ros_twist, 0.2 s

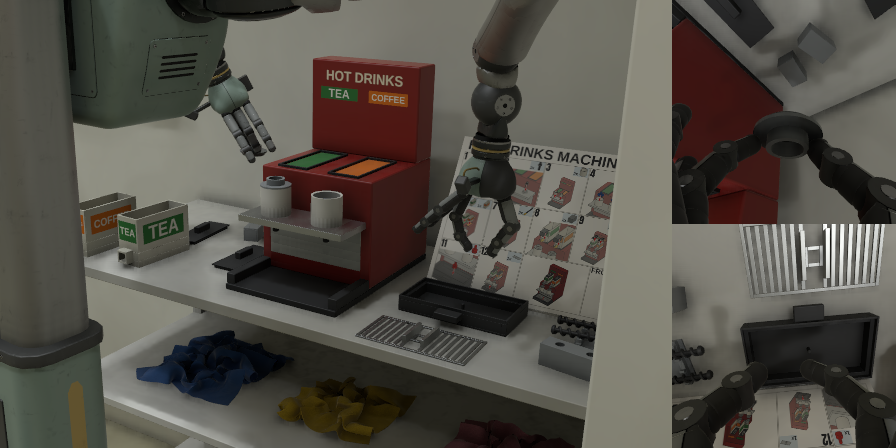R 524 -319 149, -2 3 -100, -6 100 3, 25, tips 0 -22 145, 23 103 129, 0 21 146, -23 103 129. L 615 253 224, 36 -27 -89, 60 80 0, 36, tips 0 28 145, 23 -77 145, 0 -26 147, -23 -78 145. Base. Camera -630 -861 576, 77 56 -30, 59 -81 2

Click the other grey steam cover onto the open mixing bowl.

right_twist: {linear: {x: 0.000, y: 0.000, z: 0.000}, angular: {x: 0.00, y: 0.00, z: 0.00}}
right_gripper: {position: 0.025}
right_thumb: {thumb_x: 0.000, thumb_y: 0.000, thumb_z: 0.000}
right_index: {index_x: 0.000, index_y: 0.000, index_z: 0.000}
right_middle: {middle_x: 0.000, middle_y: 0.000, middle_z: 0.000}
right_ring: {ring_x: 0.000, ring_y: 0.000, ring_z: 0.000}
left_twist: {linear: {x: -0.145, y: -0.191, z: 0.120}, angular: {x: -0.03, y: -0.01, z: -0.60}}
left_gripper: {position: 0.021}
left_thumb: {thumb_x: 0.000, thumb_y: 0.000, thumb_z: 0.000}
left_index: {index_x: 0.000, index_y: 0.000, index_z: 0.000}
left_middle: {middle_x: 0.000, middle_y: 0.000, middle_z: 0.000}
left_ring: {ring_x: 0.000, ring_y: 0.000, ring_z: 0.000}
cmd_vel: {linear: {x: 0.000, y: 0.000}, angular: {z: 0.00}}
